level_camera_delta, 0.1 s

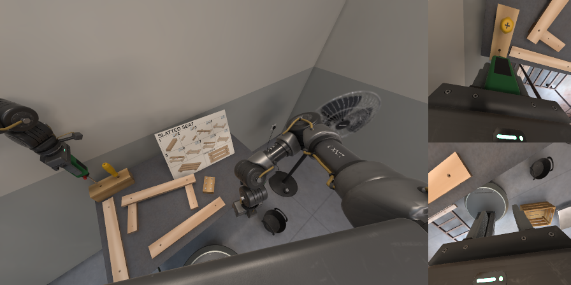R 133 689 195, 0 100 -1, 94 0 35, 54. L -585 528 325, 0 100 0, 58 0 -81, 42. Base. Camera 771, 0 75 67, 100 0 0

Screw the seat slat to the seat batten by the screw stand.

R500500500 L506482494500500500490 B500500500
